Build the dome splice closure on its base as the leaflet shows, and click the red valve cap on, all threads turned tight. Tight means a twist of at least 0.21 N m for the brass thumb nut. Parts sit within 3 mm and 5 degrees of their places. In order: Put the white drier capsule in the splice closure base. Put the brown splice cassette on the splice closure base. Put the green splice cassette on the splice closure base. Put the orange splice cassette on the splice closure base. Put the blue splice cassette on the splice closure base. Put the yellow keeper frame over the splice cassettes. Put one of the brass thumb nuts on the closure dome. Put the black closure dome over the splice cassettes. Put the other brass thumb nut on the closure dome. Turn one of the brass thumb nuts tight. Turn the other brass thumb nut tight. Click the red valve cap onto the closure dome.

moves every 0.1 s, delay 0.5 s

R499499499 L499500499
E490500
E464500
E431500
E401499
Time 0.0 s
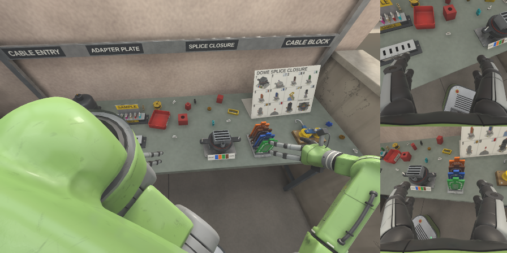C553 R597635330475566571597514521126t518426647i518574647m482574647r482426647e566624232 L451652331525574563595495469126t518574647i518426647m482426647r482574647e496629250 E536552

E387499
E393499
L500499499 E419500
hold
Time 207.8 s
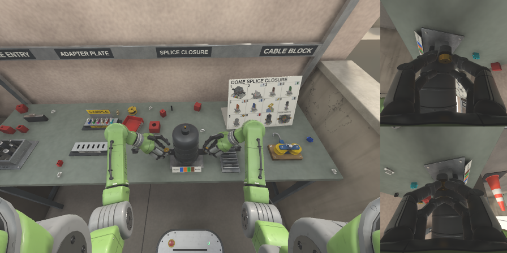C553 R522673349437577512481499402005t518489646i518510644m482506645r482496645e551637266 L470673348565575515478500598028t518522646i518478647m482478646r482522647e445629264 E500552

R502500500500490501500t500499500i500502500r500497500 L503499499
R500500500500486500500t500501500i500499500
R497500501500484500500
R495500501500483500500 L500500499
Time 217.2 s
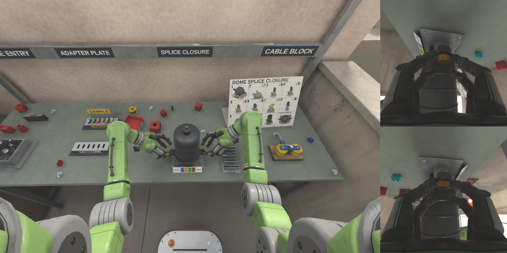C553 R522673349434574488518500402030t518477647i518523647m482523647r482477647e555631278 L473673348566574512481500598030t519523647i518477646m482477647r482522647e447629266 E500552

Lt500495500i500504500m500506500r500495500
L501500499
Lt500495500i500504500m500506500r500495500
Li500504500m500506500r500495500
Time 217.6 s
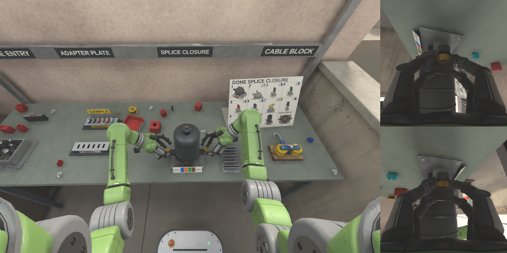C553 R522673349435574485522500402030t518477647i518523647m482523647r482477647e555630281 L473673348565574515478500598030t519523647i518477646m482477647r482522647e447629263 E500552

Lt500500499i500499500m500506500r500495500
Lm500506500r500495500
Li500499500m500506500r500494500
Lm500506500r500494500
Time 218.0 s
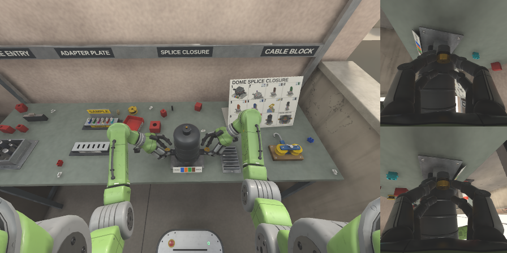C553 R522673349435574485522500402030t518477647i518523647m482523647r482477647e555630281 L473673348565574515478500598023t519519647i518480646m482482647r482519647e447629263 E500552

Lt500501501m500506500r500494500
Lm500505500r500494500
Lt500497499i500506498m500507497r500494497
Lt500485494i500522492m500520489r500480489
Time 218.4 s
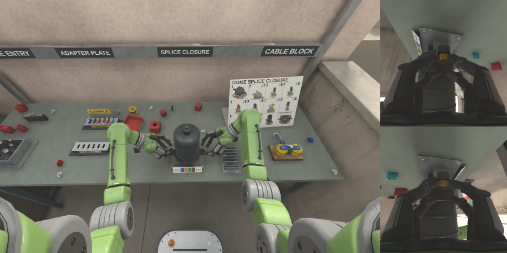C553 R522673349435574485522500402030t518477647i518523647m482523647r482477647e555630281 L473673348565574515478500598024t519519646i518479647m482488647r482513647e447629263 E500552

Lt500476489i500534484m500532479r500469480
Lt500478490i500531485m500530480
L501499499t500478490i500531484m500531479r500469480
Lt499478490i500533482m500533477r500467478
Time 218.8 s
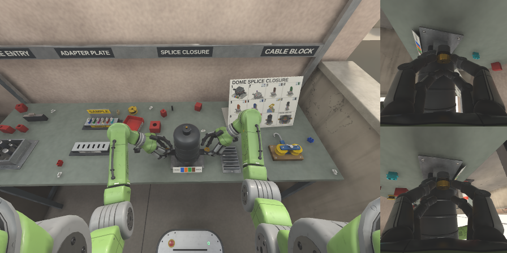C553 R522673349435574485522500402030t518477647i518523647m482523647r482477647e555630281 L473673348565574515478500598025t519520647i518479647m482494647r482508647e447629263 E500552

L503499500500504500500
L503498500500508500500t499479490
R501500499 L503498500500510500500
L503498500500511499500
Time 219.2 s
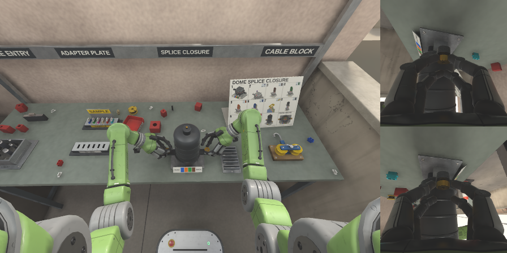C553 R522673349435574485522500402030t518477647i518523647m482523647r482477647e555630281 L473673348565574515478500598014t519515645i518484645m482496646r482505646e447629263 E500552

L504498500501512499500
L505498500501512499500
hold
L505498499500503500500
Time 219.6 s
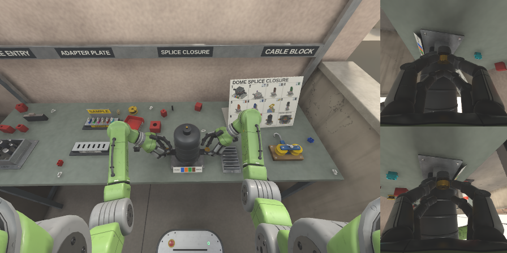C553 R522673349435574485522500402030t518477647i518523647m482523647r482477647e555630281 L473673348566575510485500599013t519514645i518485645m482496646r482505645e447629265 E500552

Lt499483492i500533481
hold
hold
L508498499
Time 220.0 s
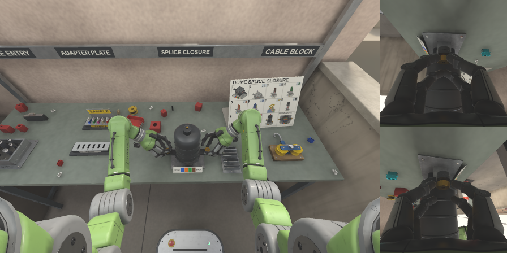C553 R522673348435574485521500402030t518477647i518523647m482523647r482477647e555630281 L473673348567575499501500600011t519512644i518485645m482496646r482505645e446626271 E500552

L510498499
L512498499
L514497499t499481490i500531482
hold
hold
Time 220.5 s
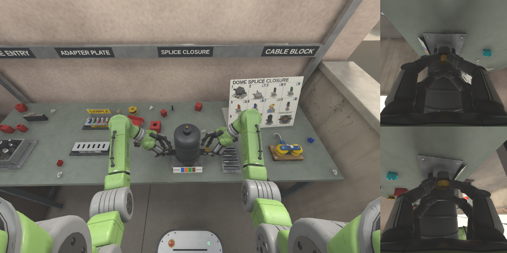C553 R522673348435574485522500402030t518477647i518523647m482523647r482477647e555630280 L473673348566575499502500600010t520512644i518486645m482496646r482505645e446626272 E500552

hold
R506499499 L515497499500501497500
R508498499 L517497499500502497500
R510496500500501500500 L517497498500506497500
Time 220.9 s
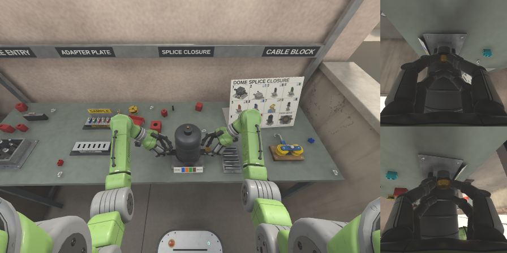C553 R523673348435575485522499402030t518477647i518523647m482523647r482477647e557630280 L474673348565576498502500600010t520512644i518485645m482496646r482505645e448626272 E500552

R511495500500502500500 L517497497501510497500
R513494500500502500500e503501501 L516497497500512497500
R513494499500502501500 L516497496500512497500
R512493499500502501500 L516497496500512497500
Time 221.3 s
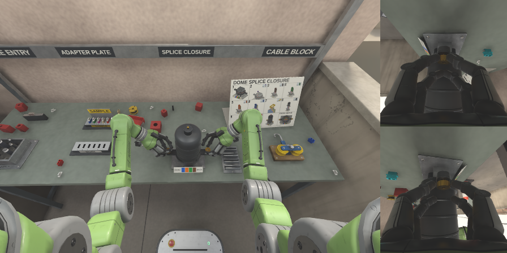C553 R524673348435575485522500402030t518477647i518523647m482523647r482477647e557630280 L474673348565576497503501600010t521512644i518485645m482496646r482505645e448626272 E500552

R511493499500502500500 L516498495500513497500
R510494498500502500500 L516498494499513497500
R510495498500502501500 L516498494499513497500
L516498494499509497500
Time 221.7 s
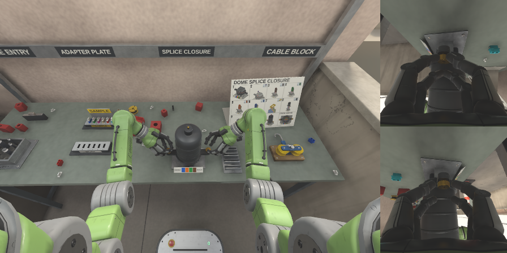C553 R528671349435575487519499402030t518477647i518523647m482523647r482477647e558629280 L475673347564576489516500599010t522511643i518485645m482496646r482505645e448624276 E500552

hold
hold
R503499497501500500500
hold
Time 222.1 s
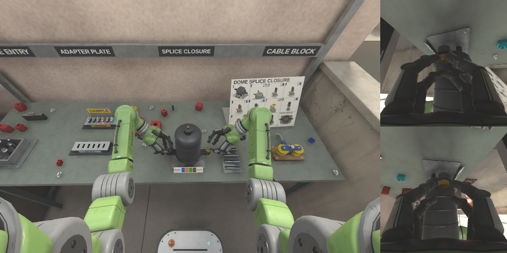C553 R531668349435575489516499401030t518477647i518523647m482523647r482477647e560629279 L475672347561576479532500595010t523511643i518485645m482496646r482505645e448621282 E500552

hold
hold
hold
R504498497
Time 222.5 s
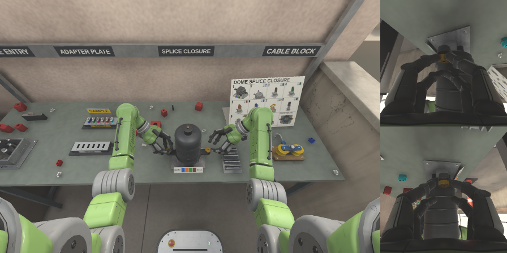C553 R531668349434575489515499401030t518477647i518523647m482523647r482477647e560628279 L474672346560576476536500593009t523511643i518485646m482496646r482505645e448619284 E500552

R506498496
R506498496
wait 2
L515499493t496483492
L510499495t496486494i500528485m500528481r500472482
L504500498t496496499i500514494m500509493r500490493
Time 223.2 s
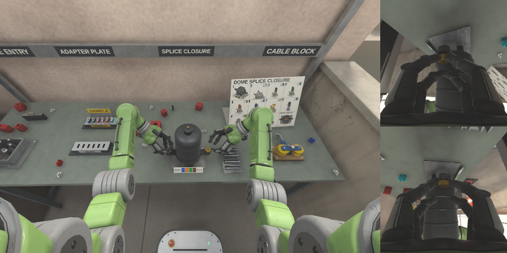C553 R532668348434575490515500401030t518477647i518523647m482523647r482477647e560629278 L475672346560576476536500593009t523511643i518485646m482496646r482505645e448619284 E500552

R503499497 L500500500t496508503i500497500m500488500r500511500
L498499501t497512503i500491501m500482501r500518501
L498499501500497498500t498514504i500489502
L496500500500493499500t498509502i500490501
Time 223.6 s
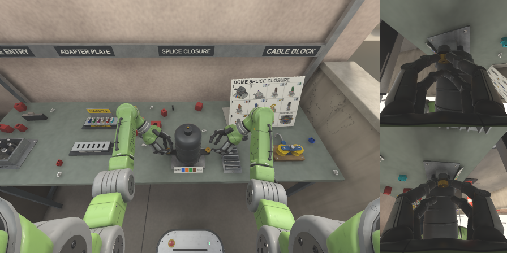C553 R532668348434575490515500401030t518477647i518523647m482523647r482477647e560629278 L474672346560576476536500593009t523511643i518485645m482496646r482505645e448619284 E500552

L495500499500488500500t499502501i500497501
L496499497500485500500r500501500
L497498496500485500500i500502500
L498497497500486500500
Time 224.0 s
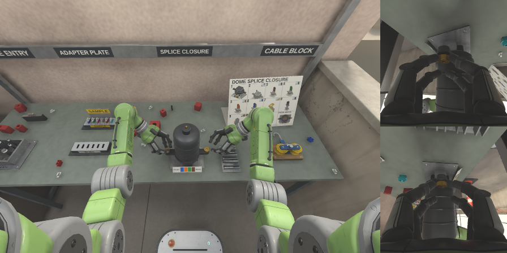C553 R531668349434575490515500401030t518477647i518523647m482523647r482477647e558629280 L471672348562575475537500593022t519519646i518481646m482484646r482516646e444619287 E500552

L499498498500491500500
hold
hold
hold
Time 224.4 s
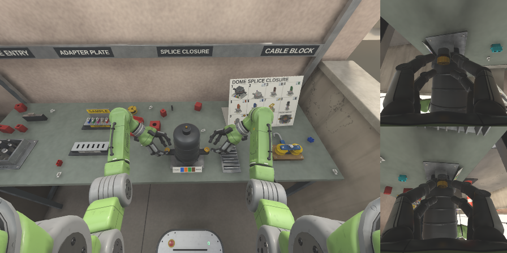C553 R531668349434575490515500401030t518477647i518523647m482523647r482477647e558629280 L470672348565575487519500598032t518524647i518476647m482478647r482523646e444622281 E500552

L501500498500496500500
L503500497500492500500
L504500497500489500500
L505500497501487500500
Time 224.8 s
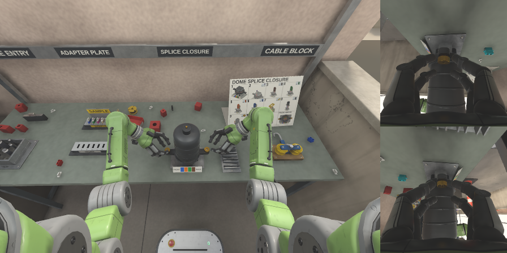C553 R531668349434575490515500401030t518477647i518523647m482523647r482477647e558629280 L469672348566575494509500600031t518523647i518477647m482477647r482523646e444624276 E500552

L506501498501487500500e505504481
L505501499500488499500
L504500499500490499500
L503500499500493500500
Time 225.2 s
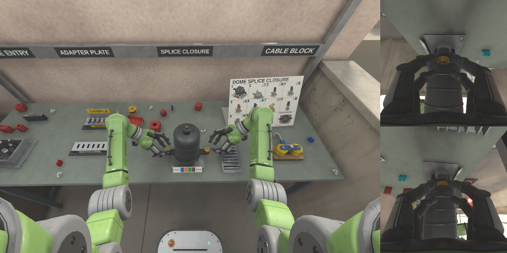C553 R531668349434575490515500401030t518477647i518523647m482523647r482477647e558629280 L470672348567575499501500600030t518523647i518477647m482477647r482523646e445625273 E500552

L502499499500496500500
hold
hold
hold
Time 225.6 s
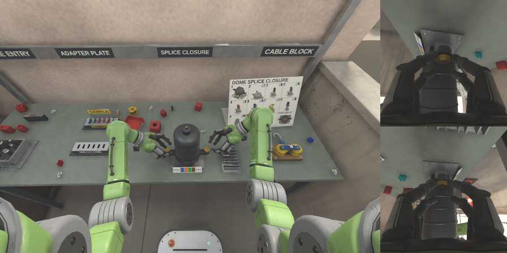C553 R531669349434574490515500401030t518477647i518523647m482523647r482477647e558629280 L472674348566574511483500599030t518523647i518477647m482477647r482523646e446628266 E500552

Lt500494499i500505500m500505500r500496500
hold
Lt500494500i500505500m500505500r500496500
Lt501500500i500505500m500505500r500496500
Lt500501500i500501500m500505500r500496500
L501500499m500505500r500496501
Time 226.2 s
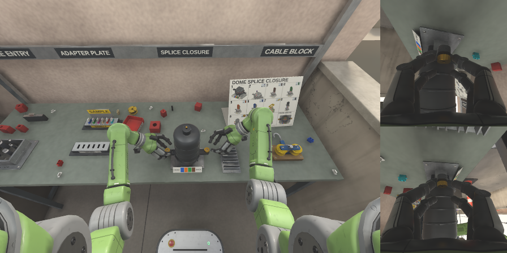C553 R531669349434575490515500401030t518477647i518523647m482523647r482477647e558629280 L473673348565574515478500598030t518523647i518477647m482477647r482523646e447629263 E500552

Lm500505500r500496501
Lm500505500r500495500
Lm500505500r500494500
Lm500506500r500494500
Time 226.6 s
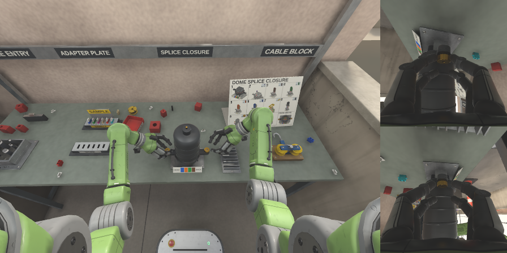C553 R531669349434575490515500401030t518477647i518523647m482523647r482477647e558629280 L473673348565574515478500598023t518519647i518481647m482483647r482519646e447629263 E500552

Lm500506500r500494500
Lr500494500
Lt500492497i500512496m500509495r500490495
Lt500487495i500519493m500516491r500483491
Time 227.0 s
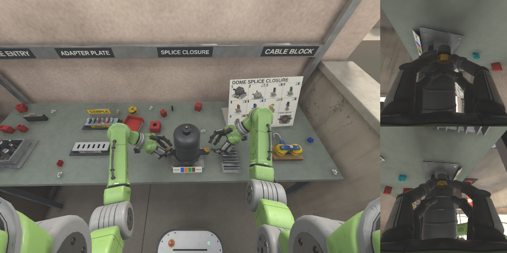C553 R531669349434575490515500401030t518477647i518523647m482523647r482477647e558629280 L473674348565574515478500598024t518521647i518481647m482489647r482514647e447629263 E500552

Lm500516491
Lt500487496i500518493
Lt500485495i500521491m500519489r500481489
Lt500484494i500523490m500521488r500479488
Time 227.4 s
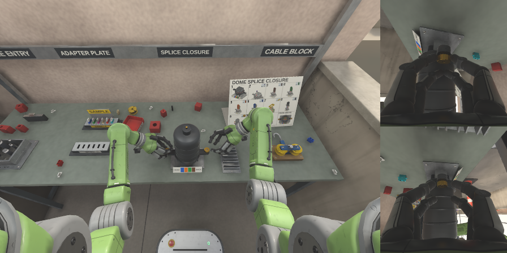C553 R531669349434575490515500401030t518477647i518523647m482523647r482477647e558629280 L473674348565574515478500598024t518521647i518481647m482494647r482508648e447629263 E500552

Lt500482492i500527487m500524485r500476485
Lt500480491i500530485m500527483r500473483
Lt500478489i500533482m500530480r500470480
Lt499476489i500536480m500532478r500468478
Lt499477489
Li500534481
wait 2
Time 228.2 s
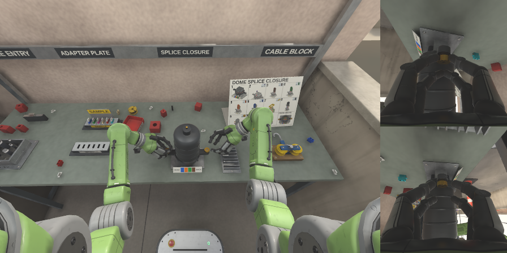C553 R531669349434575490515500401030t518477647i518523647m482523647r482477647e558629280 L473674348565574515478500598017t519516646i518484646m482496645r482506646e447629263 E500552

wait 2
L504498500501502500500
L505498501501506500500
L506498501500509500500
L506498501500511499500
L506498500501510499500
hold
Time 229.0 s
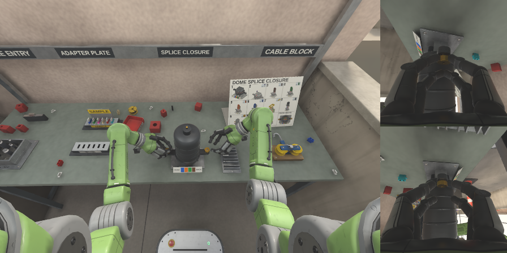C553 R531669349434575490515500401030t518477647i518523647m482523647r482477647e558629280 L473674348565575514478500598014t519515645i518485646m482496645r482505646e448629263 E500552

hold
Lt499481491i501535480
hold
L508498500
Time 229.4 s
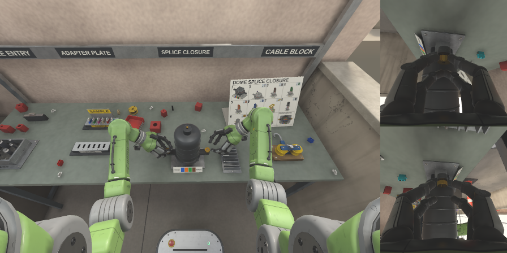C553 R531669349434575490515500401030t518477647i518523647m482523647r482477647e559629280 L473674348566575506490500600014t519514645i518484646m482496645r482505646e447627268 E500552

L511497500
L513497500500501499500t499479490i500534481
L515497500500502498500
L516496500500505498500
L516496500501508498500
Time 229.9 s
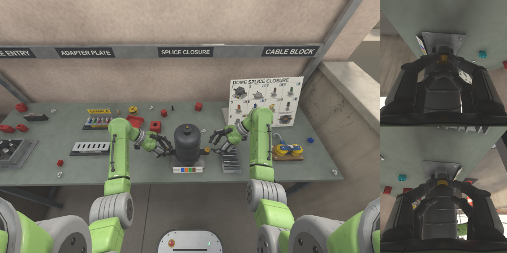C553 R531669349434575490515500401030t518477647i518523647m482523647r482477647e559629280 L473674348566575505493500600013t519514645i518485646m482496645r482505646e447627269 E500552

L517497499501511498500
L517497498500513498500
L518497497500513497500
L518497496500513497500t497484493i500529485m500527483r500473483
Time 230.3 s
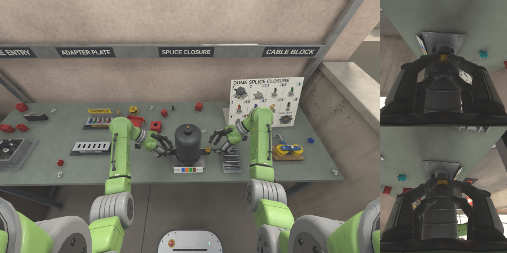C553 R532669349434575490515500401030t518477647i518523647m482523647r482477647e560629280 L475673348566575503495500600013t520514645i518485646m482496645r482505646e449627269 E500552

L519497495500513497500t497489496i500523490m500521488r500478488
L519497494500513497500t496493498i500517493m500516492r500484492
L520497493500514497500t496498500i500510496m500509495r500491495
L520497492500515497500t496500501i500507497m500506497r500494497
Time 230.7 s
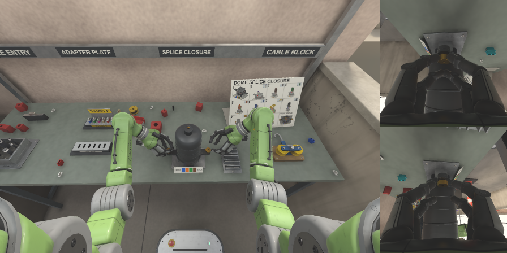C553 R532669349434575490515500401030t518477647i518523647m482523647r482477647e560629279 L475673347564576493510501599012t521513644i518485646m482496645r482505646e449625274 E500552

L516499492499512497500
L507500496499506498500t499493497i500512496m500510495r500493497
L505500498t500492497i500512496m500514494r500495498
Lt500491497i500513495m500516493r500493497
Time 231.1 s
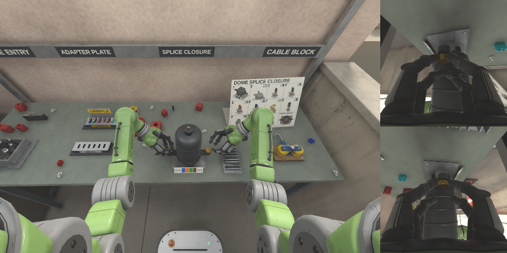C553 R533669348435575490515500401030t518477647i518523647m482523647r482477647e561629278 L476673346562576483526500596015t522514644i518483647m482495646r482506646e449622279 E500552

Li500514495m500517492r500492497
L501500499t500495499i500507498m500509497r500496499
L493501503t500500499i500499500m500499500r500500499
L487502505t500501500i500499500m500499500r500501500
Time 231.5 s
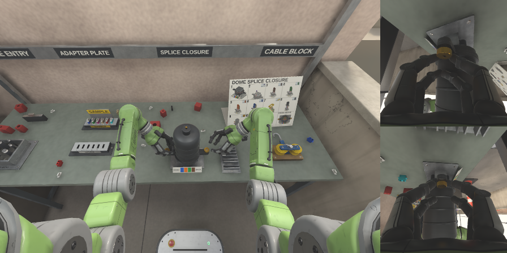C553 R531669349434575490515500401030t518477647i518523647m482523647r482477647e558629279 L477672346562574474539500592018t519518646i518483646m482491647r482502643e447619285 E500552

L484502506500499501500t500502499i500500499m500498499r500501499
L486501504500496501500t500501500i500500499m500498500r500502500
L490500501501492500500t500502500i500499499m500497500r500503500
L494499498501489500500t500505500i500495500m500491500r500512502
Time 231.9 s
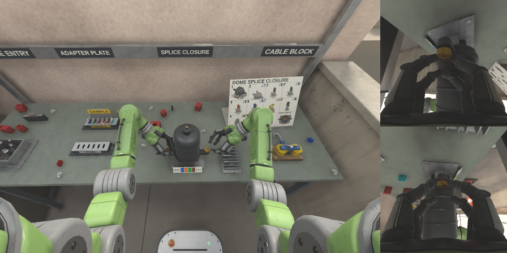C553 R531669349434575490515500401030t518477647i518523647m482523647r482477647e558629280 L477673346562574474539500592019t519518646i518483646m482491647r482502644e447619286 E500552

L497498497500487500500t500503500i500497500m500489499r500516502
L498497497500486500500t500501500r500515502
L498498497500486500500
L498499498500489500500r500505501
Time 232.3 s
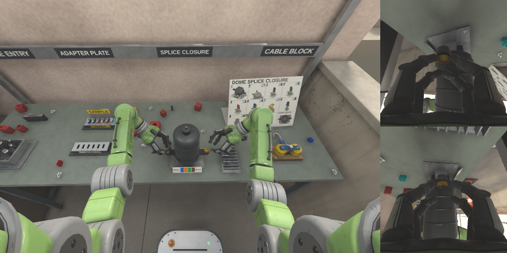C553 R531669349434574490515500401030t518477647i518523647m482523647r482477647e558629279 L471673348563574476535500594024t519520646i518480646m482489647r482504643e444619287 E500552

L499499499500494500500
hold
hold
L502500498500496500500
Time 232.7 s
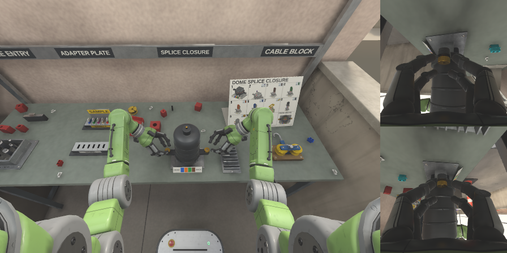C553 R531669349434575490515500401030t518477647i518523647m482523647r482477647e558629280 L470673348566574489517500599030t519523646i518477646m482479646r482519646e444622281 E500552

L503501497500490500500
L505501496500487500500
L505500497500486500500
L505500498501486500500
